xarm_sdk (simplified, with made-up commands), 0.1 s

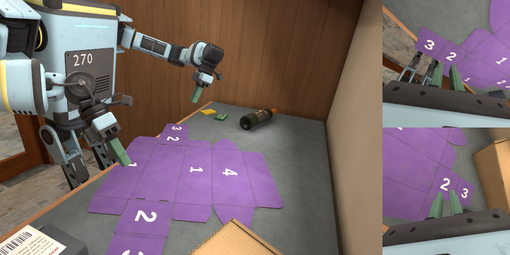R 480 -344 139, 58 -6 -82, 67 -53 51, 16. L 485 155 169, -28 -24 -93, 58 -81 4, 16. Base. Camera 798 -729 450, -31 86 -41, 93 36 3
right.set_servo_cartesian([480.5, -343.6, 138.7, 147.8, -15.5, 61.4])
right.set_gripper_position(124)
left.set_servo_cartesian([485.4, 155.2, 168.8, 177.8, 21.6, 35.0])
left.set_gripper_position(125)
base.move(0.0, 0.0, 0.0)

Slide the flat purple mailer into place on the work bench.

right.set_servo_cartesian([478.5, -374.4, 111.9, 158.8, -11.1, 45.3])
right.set_gripper_position(86)
left.set_servo_cartesian([491.6, 138.8, 138.3, 180.3, 13.9, 31.7])
left.set_gripper_position(86)
base.move(0.0, -0.1, 0.0)
